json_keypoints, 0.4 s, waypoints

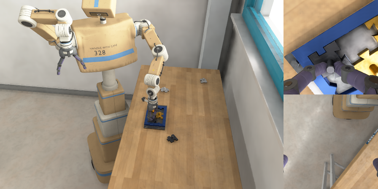R 304 -275 436, 0 0 -100, 0 100 0, 126, tips 0 -74 146, 0 74 147. L 459 160 38, 0 0 -100, -51 86 0, 6, tips 0 11 145, 0 -11 146. Base. Camera 1557 -345 1186, -73 29 -62, 37 93 -1
{"right": {"points": [304.2, -275.1, 555.9, 304.0, -348.0, 435.8, 304.1, -201.9, 436.0], "thumb": [0.0, -74.4, 146.1], "index": [0.0, 73.6, 146.7]}, "left": {"points": [459.7, 160.3, 158.1, 452.6, 171.3, 38.1, 465.9, 149.0, 38.1], "thumb": [0.0, 11.3, 145.2], "index": [0.0, -11.2, 145.6]}, "base": [0.0, 0.0, 0.000]}

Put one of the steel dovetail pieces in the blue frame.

{"right": {"points": [303.9, -275.2, 555.9, 303.7, -348.1, 435.8, 303.9, -202.0, 436.0]}, "left": {"points": [459.3, 159.7, 157.1, 451.2, 172.3, 37.1, 466.6, 146.5, 37.1], "thumb": [0.0, 15.1, 145.4], "index": [0.0, -14.4, 145.7]}, "base": [0.1, -0.2, 0.000]}
